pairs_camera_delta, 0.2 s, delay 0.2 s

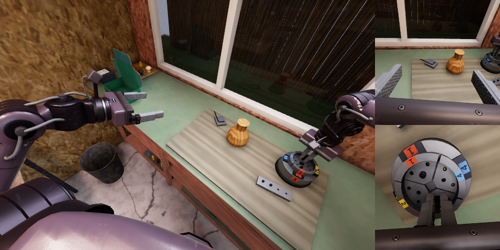R 482 137 599, 0 68 73, -52 -63 58, 8. L -117 -66 461, 78 -19 60, 58 58 -58, 110. Base. Camera 632, 0 -68 -74

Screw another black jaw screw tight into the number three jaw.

R: position x=+1 y=+0 z=+1 rotation rx=+0.1 ry=-0.1 rz=-0.3 grip=+15 | L: position x=+1 y=+0 z=+1 rotation rx=+0.0 ry=-0.1 rz=+0.0 | base forward=+0 left=+0 turn_left=+0.0
